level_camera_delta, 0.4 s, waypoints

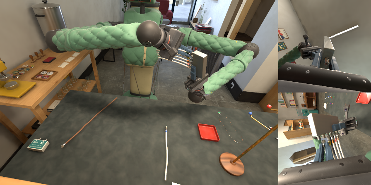R 220 240 553, 87 43 24, -37 90 -24, 7. L 263 287 516, -34 -93 -14, 80 -36 48, 22. Camera 1407, 2 65 76, 100 -3 0

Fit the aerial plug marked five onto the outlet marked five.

R497503497499502499493 L500499500500500500478
